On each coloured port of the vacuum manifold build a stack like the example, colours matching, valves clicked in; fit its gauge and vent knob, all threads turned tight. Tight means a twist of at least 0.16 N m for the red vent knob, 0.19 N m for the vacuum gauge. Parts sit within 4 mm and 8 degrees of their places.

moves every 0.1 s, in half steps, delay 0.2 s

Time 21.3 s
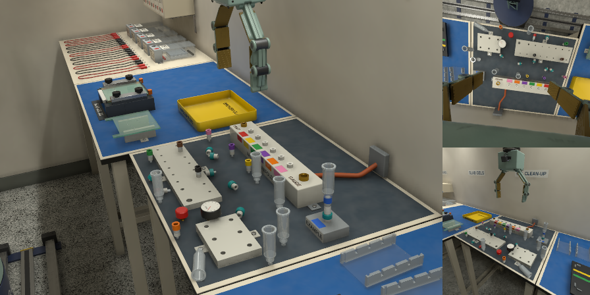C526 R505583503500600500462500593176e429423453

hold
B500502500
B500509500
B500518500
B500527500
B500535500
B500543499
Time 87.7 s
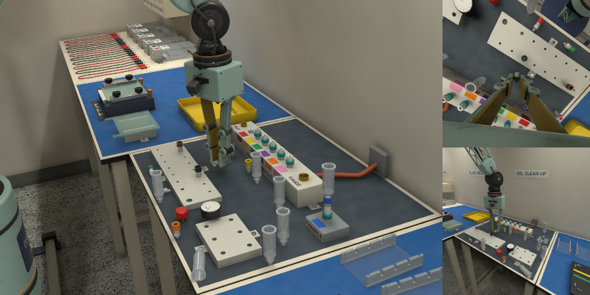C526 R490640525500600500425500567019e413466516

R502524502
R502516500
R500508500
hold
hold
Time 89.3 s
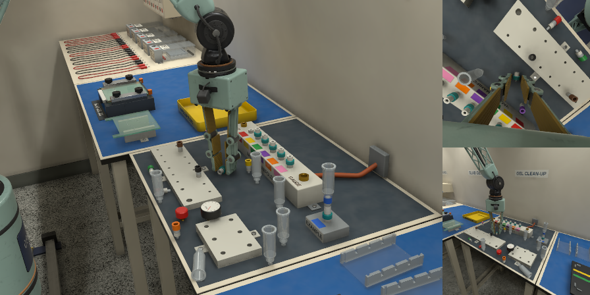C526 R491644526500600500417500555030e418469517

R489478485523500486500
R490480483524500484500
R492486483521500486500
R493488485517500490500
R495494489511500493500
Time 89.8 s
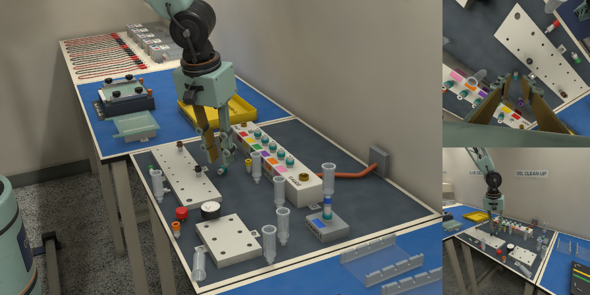C526 R489637523512598517416500555033e406461507

R497504494506500497500
R498508496
hold
hold
hold
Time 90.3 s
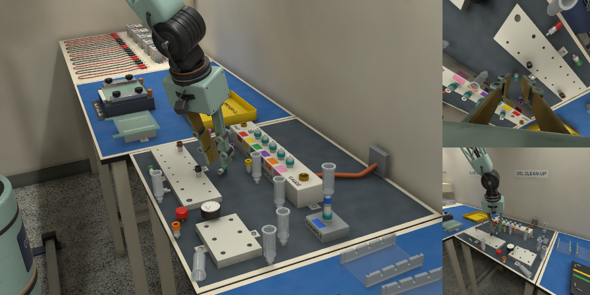C526 R488638521515596523417500555033e405461504

hold
hold
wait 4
R502512502
R504522504
R505528507
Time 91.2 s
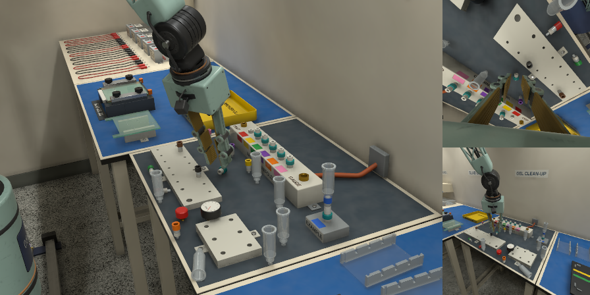C526 R488638521515596523417500555033e406461504

R503526506
R504524504
R502518502
R502508502
R500502502
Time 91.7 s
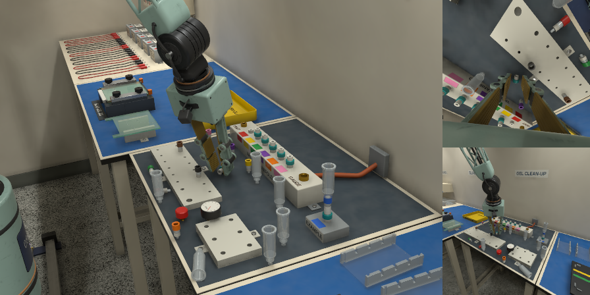C526 R489645522515596523416500555033e412465505

hold
R500500500500500500467
hold
hold
hold
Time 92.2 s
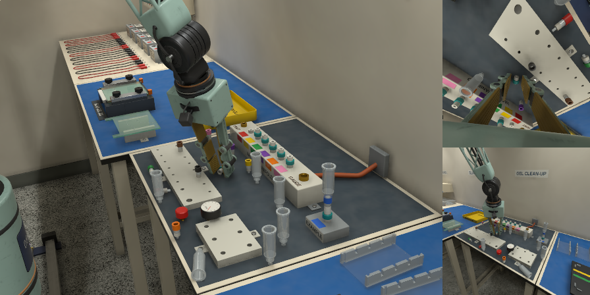C526 R489645523515596523417500555030e412465505

hold
hold
hold
hold
R502484502
R502470504496498498500
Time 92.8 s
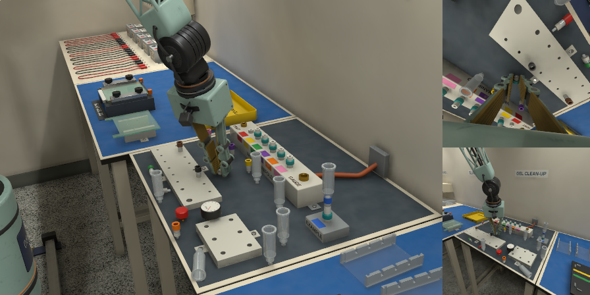C526 R489645523515596523417500555018e412465505

R503462510488494497500
R506466517479490494500
R506470519475488493500
R506474519475488493500
R508478519475488493500
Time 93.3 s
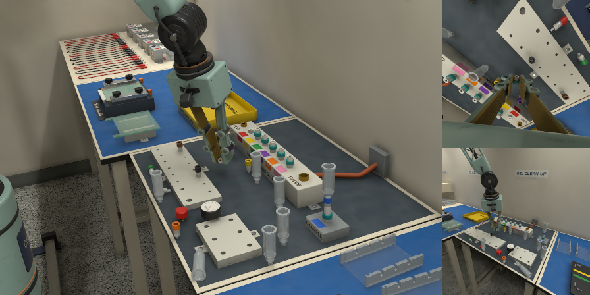C526 R490637526518598511413510549018e403460511

R506480519475488493500
R508482517473486493500
R508480517470486495500
R508480519468486497500
R510480523464484496500
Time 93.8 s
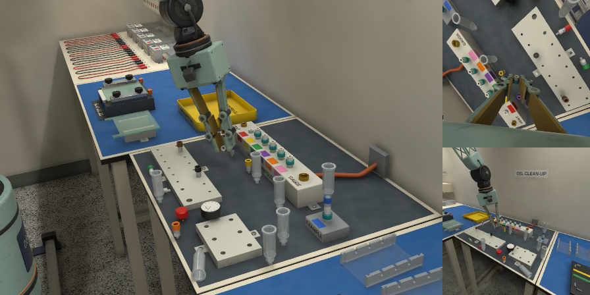C526 R492631531523597490409525533018e399459522

R513482529456480498500
R515480534448480497500
R518484538442478498500
R520488542438478500500
R523496547437480504500
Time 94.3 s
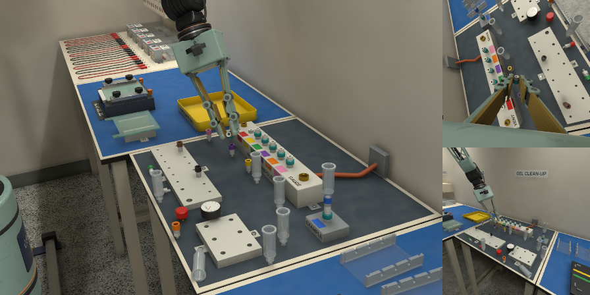C526 R496625539529585457406534503018e402464542

R523500549437482506500
R523506547437482508500
R522508544439484508500
R522510544443488508500
R524510545447492509500
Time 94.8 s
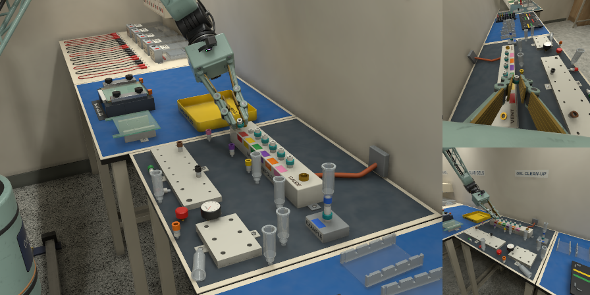C526 R503625552534554423406519471018e417485573

R524512545451494509500
R519518532465496507500
R510524517482496502500
R502522502
R498512500500498502500
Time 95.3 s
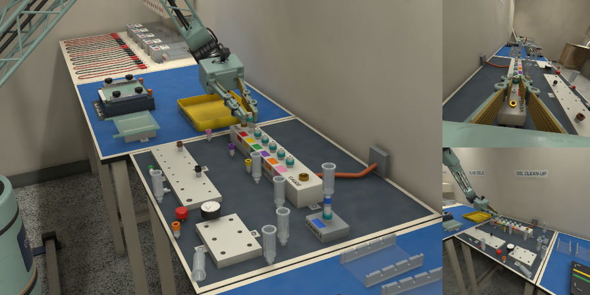C526 R509628562535527410407501464018e428508593

R498504498
hold
hold
hold
hold
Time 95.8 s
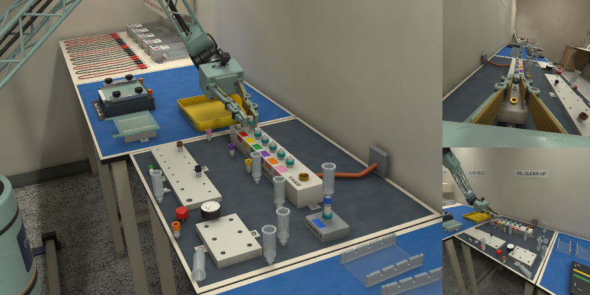C526 R508630562536527411407500463018e428509593

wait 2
R500508502
R500514502
R500514502
R500510500
R500512500
R500518500
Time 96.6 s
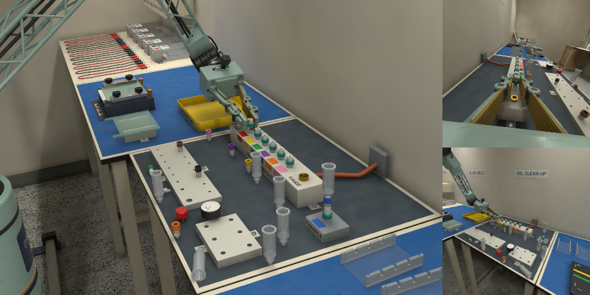C526 R508632562536527411407500463018e429511594

R500522500
R500526500502500500500
R500524500
hold
R500506500
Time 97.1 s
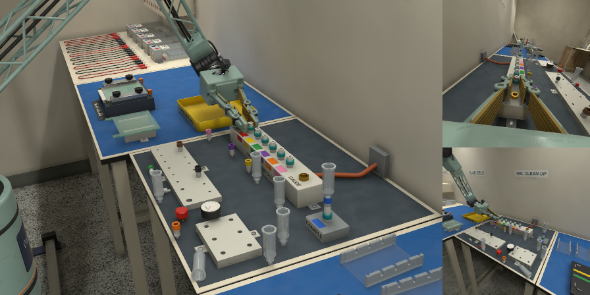C526 R508635562536525410407501463018e430514596

R500496500
R500494500
hold
hold
R500498502498500498511
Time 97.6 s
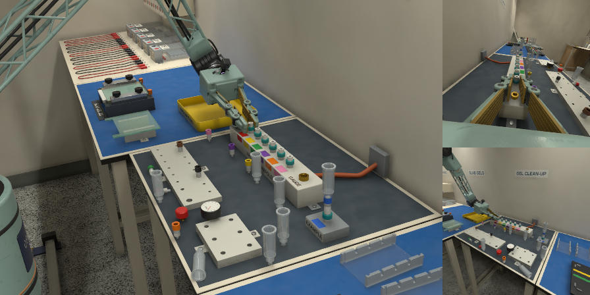C526 R508634562536528411407500463018e429512594

R500496502498500500527
R500482502500500500500
R496468498504502496500
R475458487517506488500
R452458479530510481500
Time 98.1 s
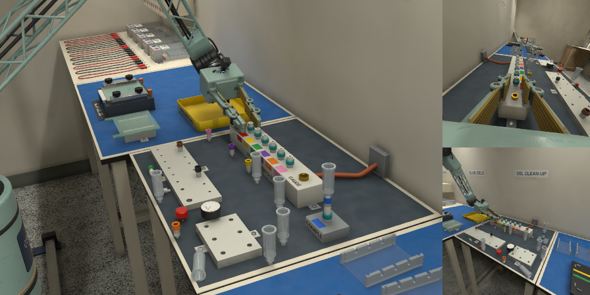C526 R508633562536527411407501463040e429511594

R433470469543516476500
R425486466549522473500
R421492462553528473500
R423494464555534473500
R427494463557538476500
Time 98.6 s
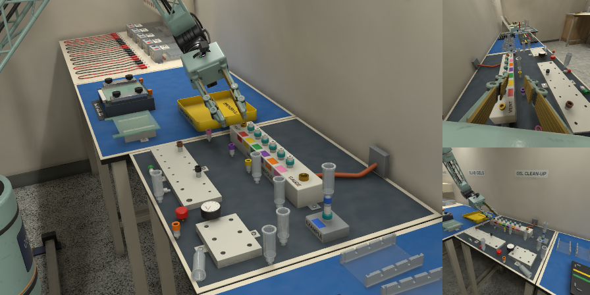C526 R495624556534546418407529477045e415489581

R429494465557542478500
R427494465556546482500
R429496463556550484500
R430496461556554485500
R427494463555556489500
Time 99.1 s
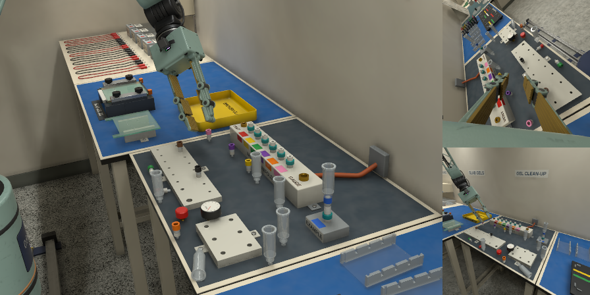C526 R472622545525577441422552534045e392461550

R425494462553558495500
R426496460550558499500
R428504461546558503500
R432518461542556506500
R443536468537552508500
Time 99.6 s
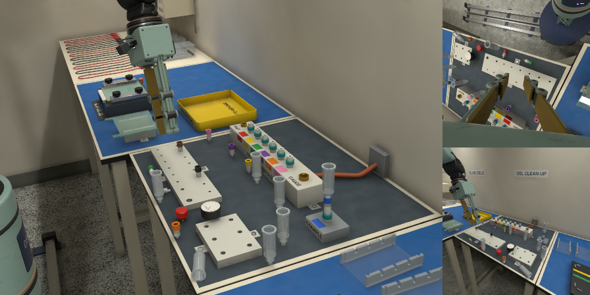C526 R454622536513595471455532583046e375450528

R468554481527542509500
R491562491519532508500
R502554498511518507500
R500532498504506504500
R500516500
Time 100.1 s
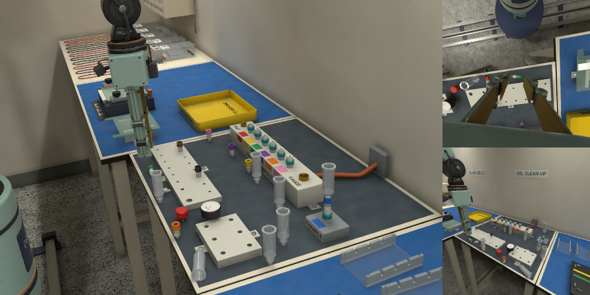C526 R442634529501600499497501600045e380451517

hold
R498502500
hold
R500500500500502500500
hold
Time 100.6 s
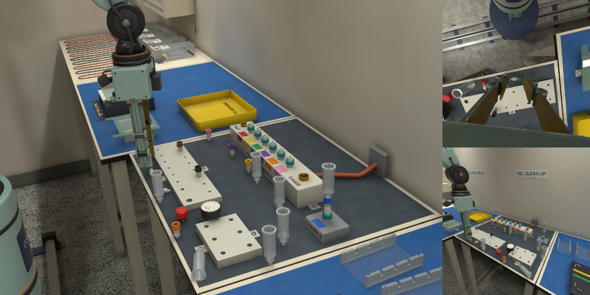C526 R442637529500600500497500600045e382452517

hold
hold
hold
R500512500
R500524500500498500500
R502530500
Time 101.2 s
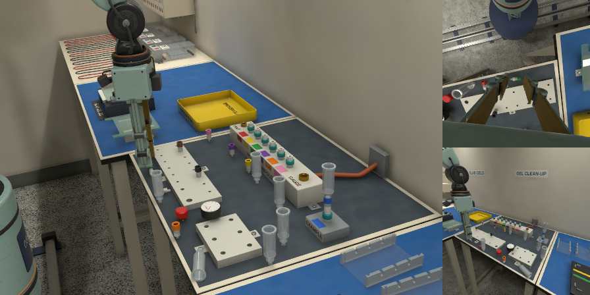C526 R442638529500600500498500600046e383452517

R500528498
R500524500
R500518500
R500510500500500498500
hold
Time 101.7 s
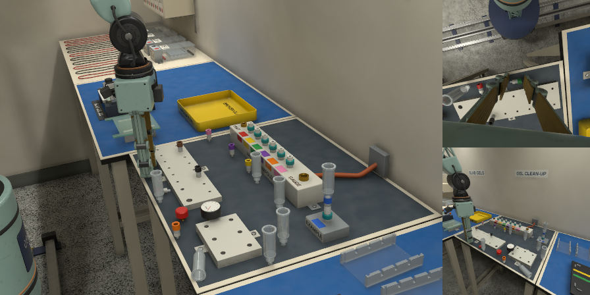C526 R442645529500600500497500600045e390455519

hold
R500500500500500500488
R500500500
hold
hold
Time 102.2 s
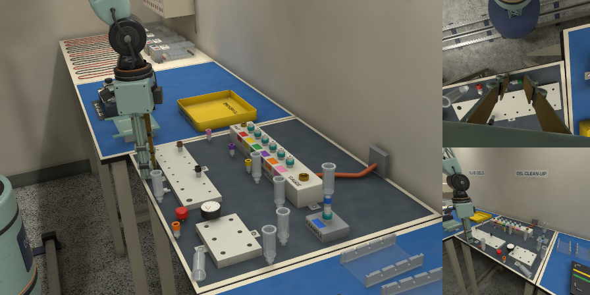C526 R442646529500600500497500600037e391455519

hold
R500500500500500500497
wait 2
R504482500
R512462505500498500500
R539456516500482500500
R574462527500464500500
R601476538500446502500
